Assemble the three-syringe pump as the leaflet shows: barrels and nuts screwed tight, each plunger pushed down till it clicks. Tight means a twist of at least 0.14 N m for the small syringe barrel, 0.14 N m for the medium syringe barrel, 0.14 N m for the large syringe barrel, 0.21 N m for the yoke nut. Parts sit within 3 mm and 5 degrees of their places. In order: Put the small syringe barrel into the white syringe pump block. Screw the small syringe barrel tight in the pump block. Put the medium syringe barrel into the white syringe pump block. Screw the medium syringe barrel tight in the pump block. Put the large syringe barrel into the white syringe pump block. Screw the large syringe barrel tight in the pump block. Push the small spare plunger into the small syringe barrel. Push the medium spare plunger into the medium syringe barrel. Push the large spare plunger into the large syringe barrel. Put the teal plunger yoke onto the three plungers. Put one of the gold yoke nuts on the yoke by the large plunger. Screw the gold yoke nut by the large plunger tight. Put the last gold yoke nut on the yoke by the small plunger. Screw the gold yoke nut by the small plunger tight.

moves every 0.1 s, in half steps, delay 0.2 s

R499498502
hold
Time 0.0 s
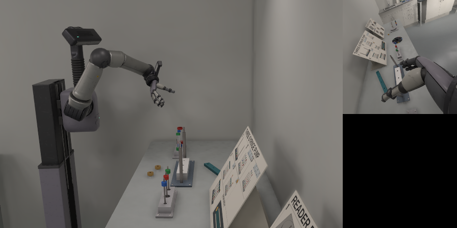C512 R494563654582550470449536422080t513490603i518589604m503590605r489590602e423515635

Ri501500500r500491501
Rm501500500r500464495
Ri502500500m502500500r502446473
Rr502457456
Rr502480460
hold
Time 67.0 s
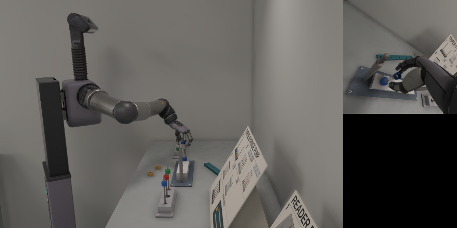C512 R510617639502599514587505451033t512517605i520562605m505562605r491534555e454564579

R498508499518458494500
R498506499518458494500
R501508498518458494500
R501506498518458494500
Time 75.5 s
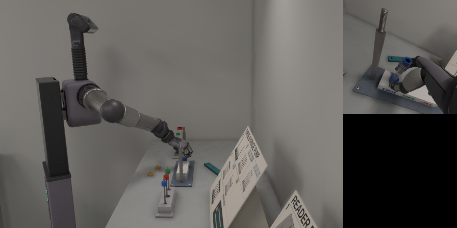C512 R510629639513591539595500468031t512518604i520561605m506561605r491534555e442561571

R495412524490486494500t501499501i500501500m500501500
R495426530482476490500
R495436536479468487500
R493444542476464485500
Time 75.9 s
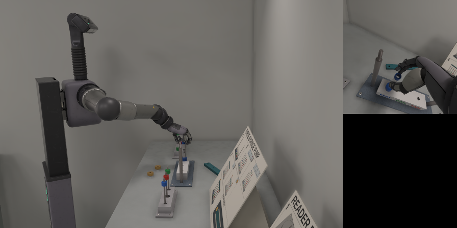C512 R509613641513592537596498471031t512517604i520561605m506561605r491534555e439558570

R495446546478462483500
R493448547476462482500
R493448547476462482500
R493450547475464483500
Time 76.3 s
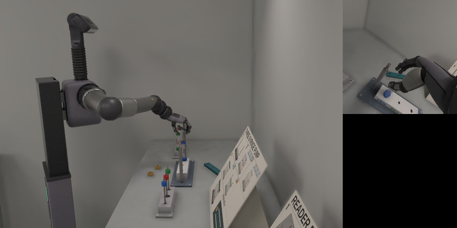C512 R509603647515595528599488491033t513517605i520562605m506562605r491534555e442558571

R492454549476464485500
R492462549476464485500
R492470549475462483500
R491478547475462483500
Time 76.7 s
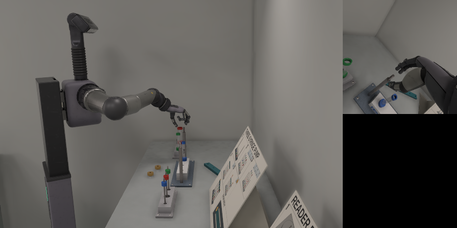C512 R508595654519597518597478514033t513517605i520562605m506562605r491534555e446559573

R492486549479460487500
R493494547484460497500
R496502547488458505500
R496510547489456509500
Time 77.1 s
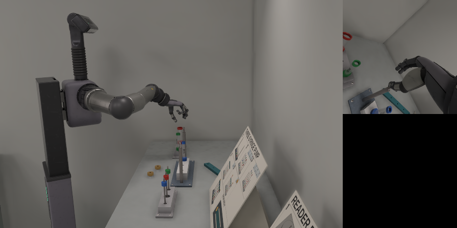C512 R507591661525596509589474538033t513517605i520562605m506562605r491534555e451559577

R495518549490456512500
R495526549491456513500
R495534549491456513500
R495538549491456513500e532524533
